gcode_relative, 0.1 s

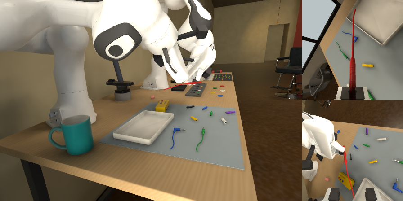R 480 -247 229, 13 79 -60, 49 -58 -65, 35. L 478 -84 148, 8 -76 -65, -65 45 -61, 8. Camera 685 -758 270, -52 81 -28, 85 52 -6

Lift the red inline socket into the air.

T1 G91 G1 X1.2 Y15.3 Z-5.9 A1.4 B-1.0 C0.3 S35.2
T2 G91 G1 X5.4 Y-3.1 Z5.4 A-0.9 B-4.6 C-3.2 S0.0
